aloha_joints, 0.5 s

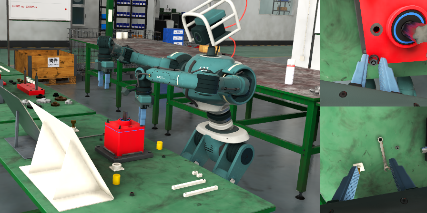R joints 104 62 -83 103 -79 106 -137, 431 -311 247, 1 0 -100, 0 100 0, 56. L joints 99 25 -93 99 98 -89 -124, 437 55 157, 0 -1 -100, -32 -95 1, 20. Torso joints 349. Base. Camera 1423 1582 654, -56 -80 -23, -82 56 6
[1.723, 0.428, -1.627, 1.732, 1.711, -1.551, -2.169, 0.18, 1.810, 1.080, -1.451, 1.800, -1.382, 1.858, -2.385, 0.51, 0.349, 0.000, 0.000, 0.000]

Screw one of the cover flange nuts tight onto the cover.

[1.766, 0.427, -1.677, 1.735, 1.742, -1.511, -0.996, 0.18, 1.810, 1.080, -1.451, 1.800, -1.382, 1.858, -2.385, 0.51, 0.349, 0.000, 0.000, 0.000]
